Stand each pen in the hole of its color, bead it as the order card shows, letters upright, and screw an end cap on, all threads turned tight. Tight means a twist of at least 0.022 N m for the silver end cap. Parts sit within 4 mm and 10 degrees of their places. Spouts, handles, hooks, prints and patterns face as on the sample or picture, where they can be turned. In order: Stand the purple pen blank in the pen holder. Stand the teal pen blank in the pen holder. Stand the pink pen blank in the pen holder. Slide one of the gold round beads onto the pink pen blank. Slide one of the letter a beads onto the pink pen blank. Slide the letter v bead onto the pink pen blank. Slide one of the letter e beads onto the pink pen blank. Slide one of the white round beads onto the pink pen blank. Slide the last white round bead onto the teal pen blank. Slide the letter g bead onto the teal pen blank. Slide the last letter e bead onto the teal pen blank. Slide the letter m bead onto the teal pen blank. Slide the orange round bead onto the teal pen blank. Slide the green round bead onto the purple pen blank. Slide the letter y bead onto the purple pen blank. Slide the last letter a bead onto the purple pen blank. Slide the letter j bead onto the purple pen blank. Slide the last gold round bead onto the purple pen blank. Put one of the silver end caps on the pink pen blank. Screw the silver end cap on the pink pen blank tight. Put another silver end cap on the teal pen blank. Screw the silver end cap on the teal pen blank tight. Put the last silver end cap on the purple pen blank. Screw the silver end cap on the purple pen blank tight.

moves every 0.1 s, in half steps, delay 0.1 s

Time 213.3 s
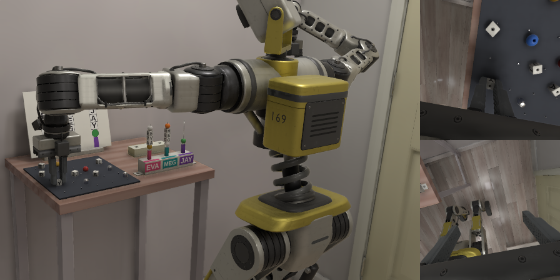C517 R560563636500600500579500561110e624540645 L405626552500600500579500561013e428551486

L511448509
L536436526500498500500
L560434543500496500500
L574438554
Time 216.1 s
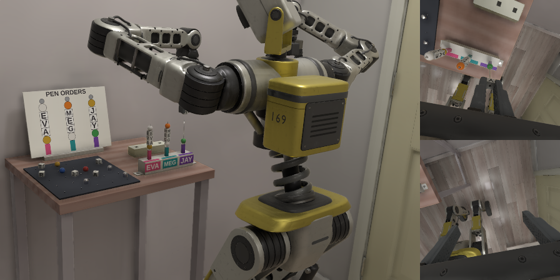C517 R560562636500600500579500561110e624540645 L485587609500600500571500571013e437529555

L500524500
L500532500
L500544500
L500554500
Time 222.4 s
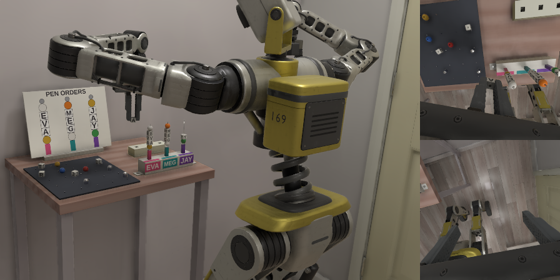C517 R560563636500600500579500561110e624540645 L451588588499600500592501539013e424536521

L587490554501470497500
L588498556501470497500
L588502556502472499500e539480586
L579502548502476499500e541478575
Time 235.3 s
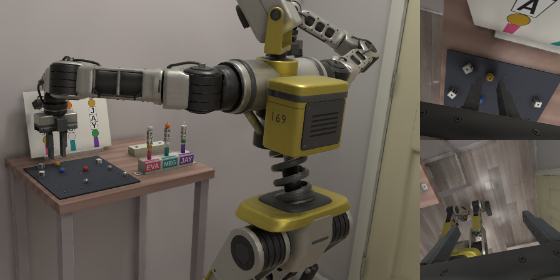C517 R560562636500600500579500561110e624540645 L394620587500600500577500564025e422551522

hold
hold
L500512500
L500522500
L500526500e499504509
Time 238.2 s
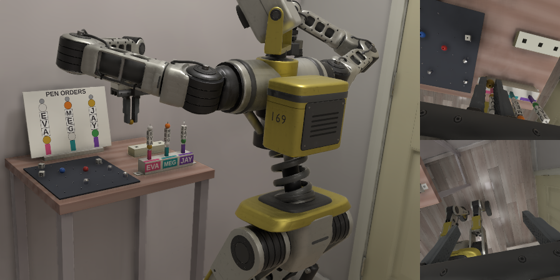C517 R560563636500600500579500561110e624540645 L450592600500600500577500564014e426535534

L598470525e527468556
L601478526
L598484525
L585492521
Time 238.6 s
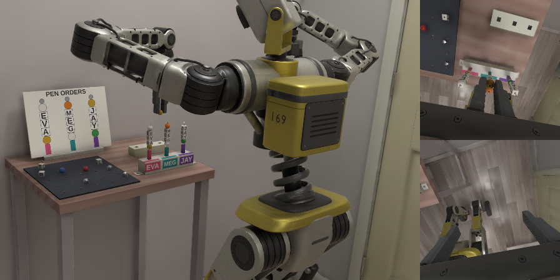C517 R560563636500600500579500561110e624540645 L469586605500600499577501564014e431530544

L566496516
L541500510
L521502506
L507500502
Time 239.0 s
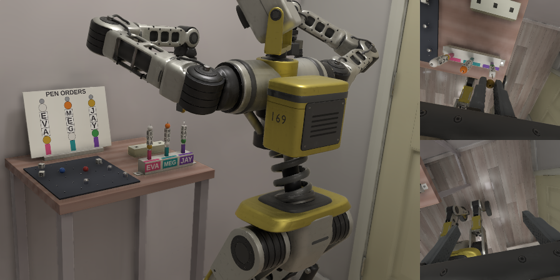C517 R560563636500600500579500561110e624540645 L484585609500600499577501564014e437528554

hold
L500500500
hold
L500504500
L500516500
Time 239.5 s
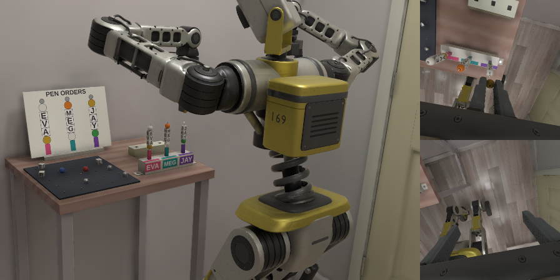C517 R560562636500600500579500561110e624540645 L485585609500600500577500564014e437529555

L500528500
L498528501
L500522500
L500522500
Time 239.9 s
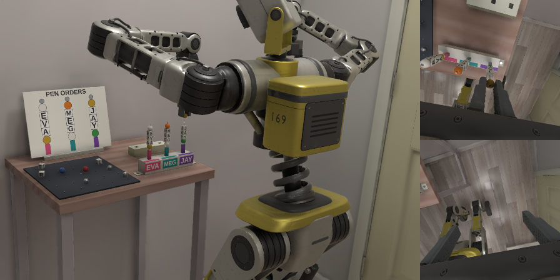C517 R560563636500600500579500561110e624540645 L485590609500600499577500564014e437531555

L500522500
L500520500
L500514500
L500508500
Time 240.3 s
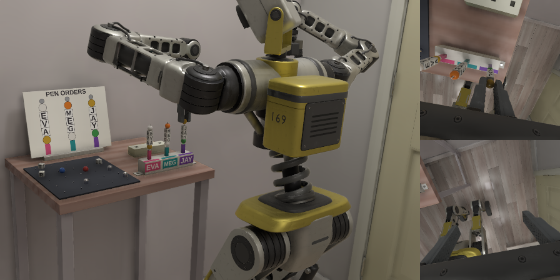C517 R560563636500600500579500561110e624540645 L484594609500600500577500564014e436533556

hold
hold
hold
L500500500500500500511
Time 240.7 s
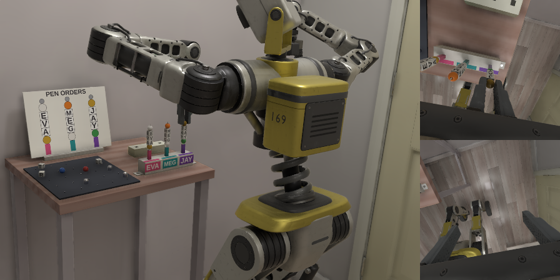C517 R560562636500600500579500561110e624540645 L485595609500600500577500564014e436534556

hold
hold
hold
L497488497
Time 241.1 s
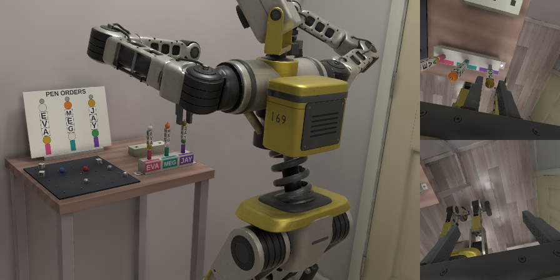C517 R560563636500600500579500561110e624540645 L485595609500600500577500564025e436534556

L493464492e498476486
L476456476500496500500
L447466454500492500500
L428484435500490500500
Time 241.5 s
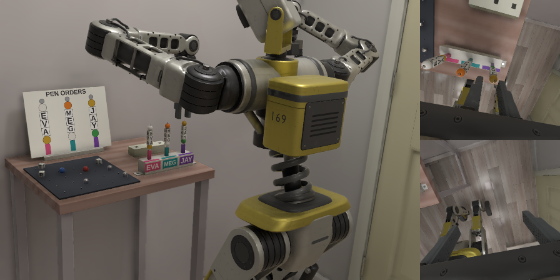C517 R560562636500600500579500561110e624540645 L482589607500600500576500564025e435530552

L422494429500490500500
L422500429500490500500
L423502430500490500500e475510397
L423512431500490500500
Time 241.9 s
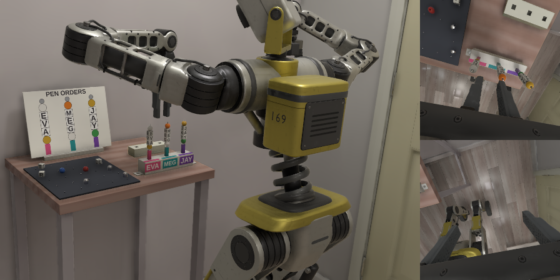C517 R560563636500600500579500561110e624540645 L466587592500600500571500570025e426532532

L428526433498490501500
L437550441498488501500
L450572455498488501500
L467590469498488501500
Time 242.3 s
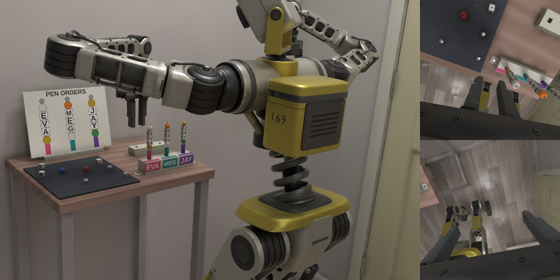C517 R560562636500600500579500561110e624540645 L451593578501600500566499575025e423538511

L480600483501490502500
L491592490501492502500
L496574495500492500500e499518503
L498550501
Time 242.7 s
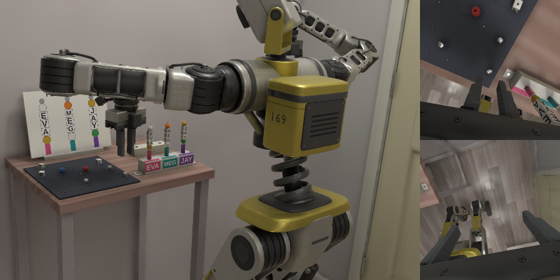C517 R560562636500600500579500561110e624540645 L446613573500600500560500580025e423546506

L499528503
L500512500500498500500
L500506500
hold
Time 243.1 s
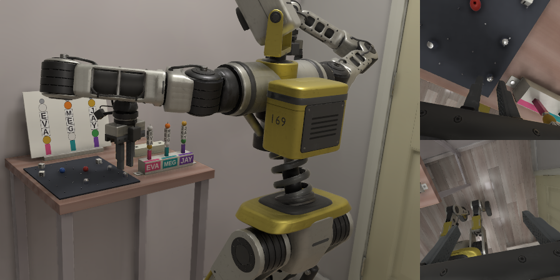C517 R560562636500600500579500561110e624541646 L446621573500600500558500582025e422548507

hold
hold
L500512500
L500524500
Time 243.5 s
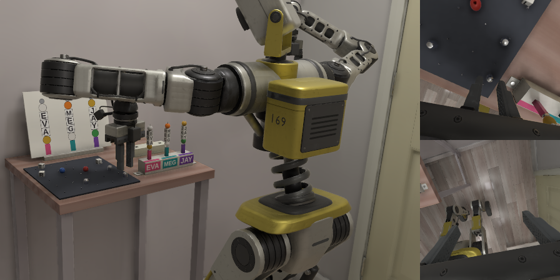C517 R560562636500600500579500561110e624541646 L446621574500600500557500582025e422548508

L500528500
L502524499
L500514500
hold
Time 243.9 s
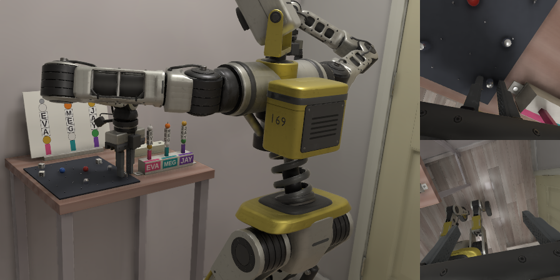C517 R560563636500600500579500561110e624541646 L446626573500600500557500582025e422550509

hold
L500500500500502500475
hold
hold
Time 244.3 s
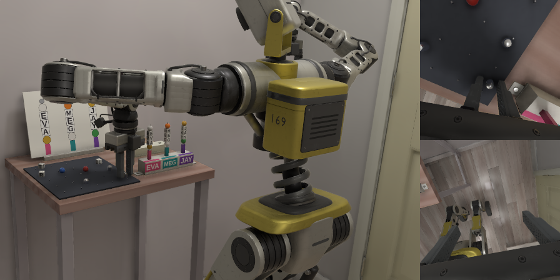C517 R560563636500600500579500561110e624541646 L446627573500600500558500581013e422550509

hold
L500496500
L500474500
L503452501501498502500
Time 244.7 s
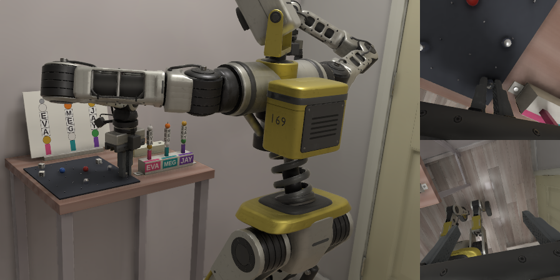C517 R560563636500600500579500561110e624541646 L446626573500600500558500581012e422550509

L506442504500486500500
L509440510500476500500
L513442513500468500500
L515446514500464500500e501474516
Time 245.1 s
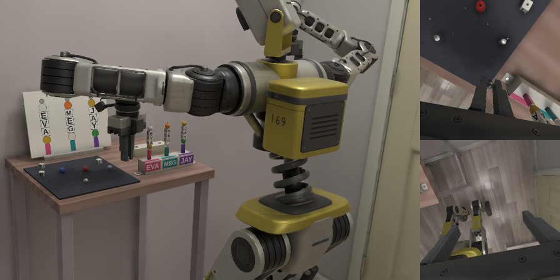C517 R560563636500600500579500561110e624541646 L447613575500600500548500588012e423547508

L516446516500464500500e501472516
L514446517500464500500e502474518
L516446516500464500500e504474518
L516446516500464500500
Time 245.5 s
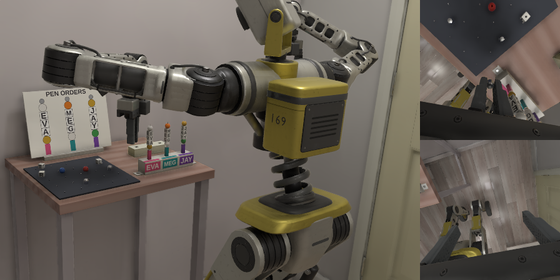C517 R560562636500600500579500561110e624541646 L450602578500600500522500597012e423541511

L518452517499464498500
L519454521499462498500
L520460523500462500500
L523464524500464500500
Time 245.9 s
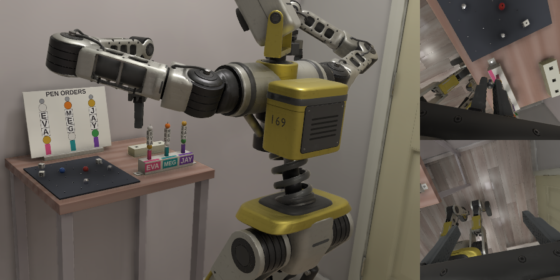C517 R560562636500600500579500561110e624541646 L454591582500600500495500600012e424536516

L526474527500466500500
L526482527500468500500
L522492522500476500500
L513496515502484499500
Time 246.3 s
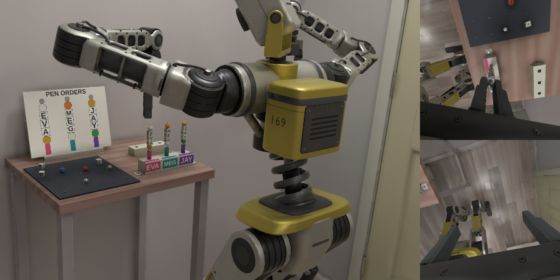C517 R560563636500600500579500561110e624541646 L459586588500600500471500596012e425532523

L506500506
hold
hold
hold
Re504492499 L500516500e497498503
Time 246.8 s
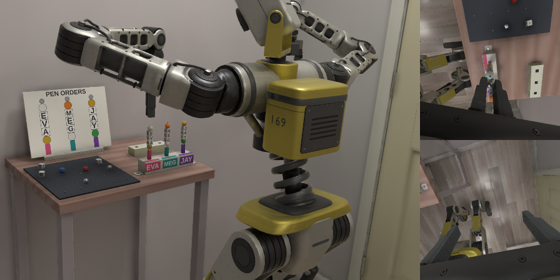C517 R560563636500600500579500561110e624541646 L461586589500600500466500594012e426531526

L500530500
L500532500
L497524499
L498510501
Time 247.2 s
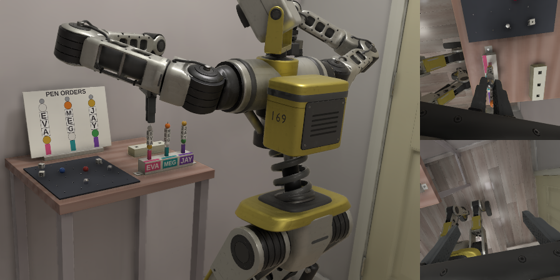C517 R560563636500600500579500561110e624540645 L461591589500600500466500594012e425532526

L500504500
hold
hold
L500502500498544501500
L500502500499588503500
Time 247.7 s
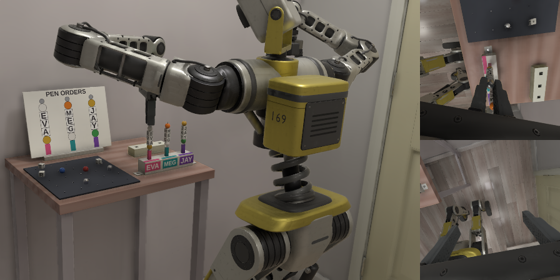C517 R560563636500600500579500561110e624540645 L461592589500600500466500594012e425532526

L500502500500608500500e498510501
L500502500500608500500
L500502500500608500500
L500502500500610500500e498510501
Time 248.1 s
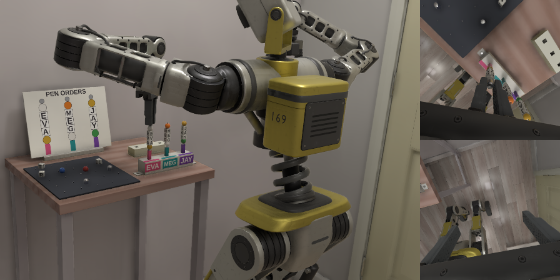C517 R560563636500600500579500561110e624540646 L461592589500600500535500594012e425534527

L498502501500610500500
L500502500500610500500
L500502500500610500500e497508499
L500502500500610500500
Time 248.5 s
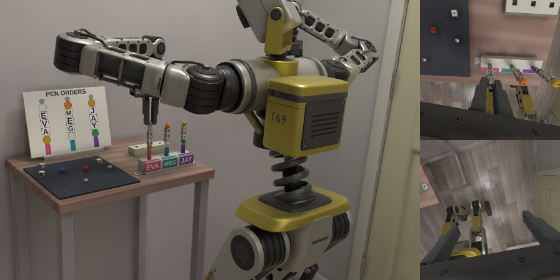C517 R560562636500600500579500561110e624540646 L461592589500600500592500540012e424537527

L500502500500608500500
L500502500500608500500e501504502
L501502502500610500500
L503502501500610500500
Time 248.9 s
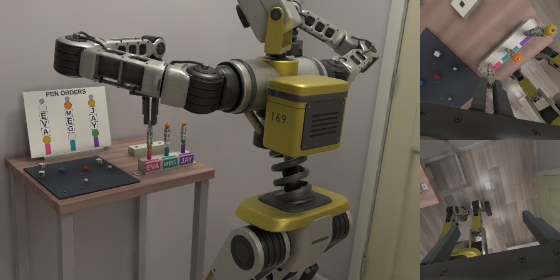C517 R560563636500600500579500561110e624540646 L461592589500600500593500463012e424538527

L502502499500608500500
L499502498500608500500e500504500
L500502500500608500500
L500502500500610500500
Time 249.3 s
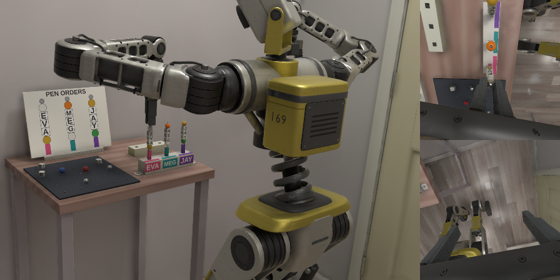C517 R560563636500600500579500561110e624540646 L461592589500600500538500408012e424540527

L500502500500610500500
L500502500500608500500
L499502498500608500500e500504500
L499502498500610500500
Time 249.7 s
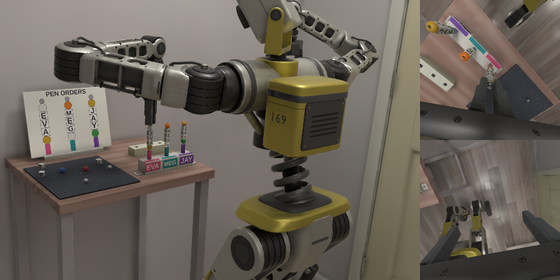C517 R560562636500600500579500561110e624540646 L461592589500600500461500408012e424542528

L500502500500610500500
L500502500500608500500
L500502500500608500500e501504502
L500502500498600501510
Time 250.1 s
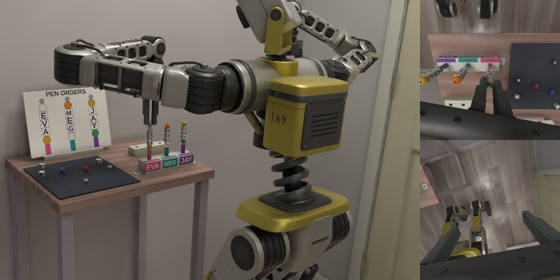C517 R560562636500600500579500561110e624540646 L461592589500600500407500464012e423543528

L500502500498564501509
L500502500500524500500
hold
L500500500500498500500
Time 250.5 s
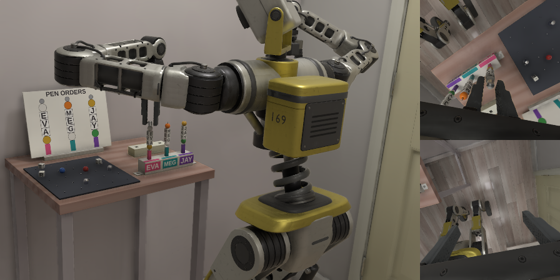C517 R560563636500600500579500561110e624540646 L461592589500600500401500512021e423544528

L500498500500484500500
L500498500500464500500
L500498500500432500500
L500500500500406500500e502488499
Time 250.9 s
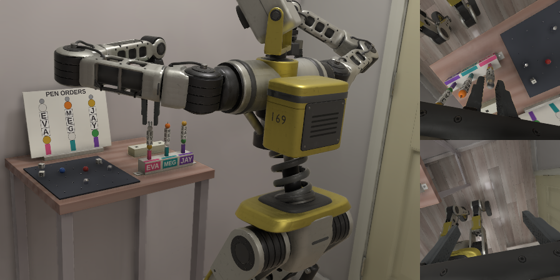C517 R560562636500600500579500561110e624540646 L461592589500600500400500499021e423544528

L500500500500392500500
L500500500500388500500
L500500500500388500500
L500500500500388500500e502488499
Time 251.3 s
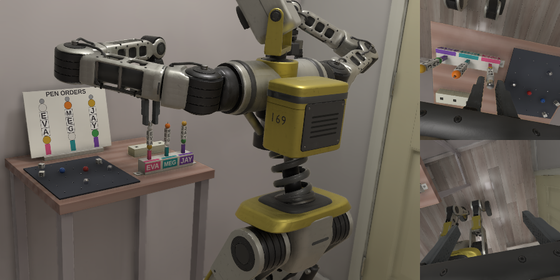C517 R560562636500600500579500561110e624540646 L461592589500600500427500431021e424542528

L501500502502388499500
L500500500500388500500
L500500500500388500500
L500500500500388500500e503488501
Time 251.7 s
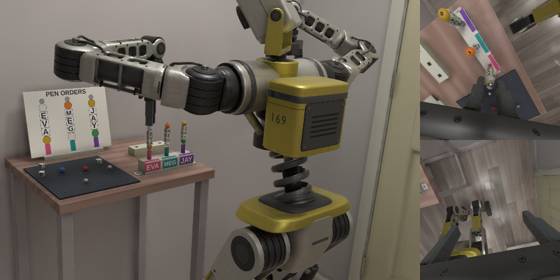C517 R560562636500600500579500561110e624540646 L461592589500600500501500400021e424541527

L500500500500388500500
L500500500500388500500
L500502500500388500500
L500500500500388500500e502490499
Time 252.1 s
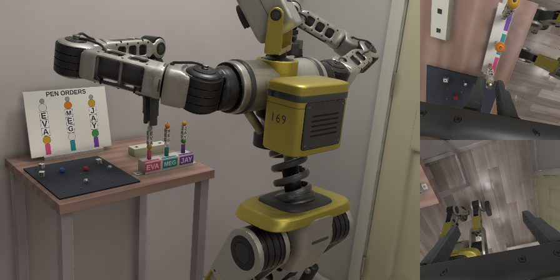C517 R560563636500600500579500561110e624540646 L461592589500600500574500433021e424539527

L500500500500388500500
L500500500500388500500
L500500500500388500500e502488499
L500500500500388500500
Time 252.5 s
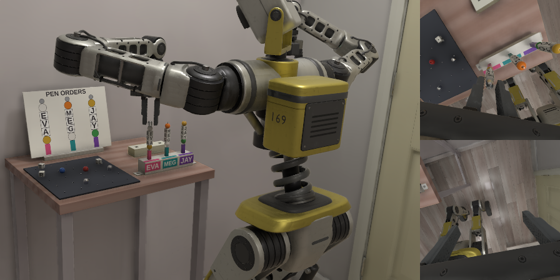C517 R560563636500600500579500561110e624540646 L461592589500600500600500509021e424537527

L500498500502388499500
L500500500502388499500
L500500500500388500500e502488499
L500500500500388500500
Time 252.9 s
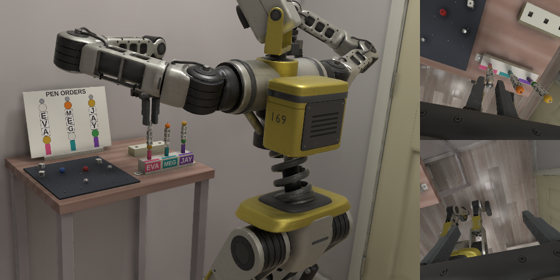C517 R560562636500600500579500561110e624540646 L461592589500600500561500579021e424536527

L500500500500388500500
L500500500500396500500e502490499
L500500500500434500500
L500500500500474500500
